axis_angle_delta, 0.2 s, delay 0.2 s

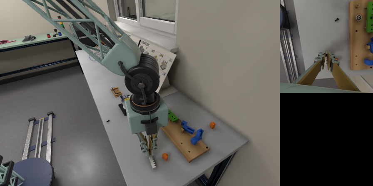R 833 -494 48, 0 0 -100, 97 -22 0, 7. Base. Camera 695 -780 557, 32 75 -58, 89 -45 -8

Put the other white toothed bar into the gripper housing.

position: 0.0 0.0 1.7; gripper: 0.0
base: 0.0 0.0 0.0
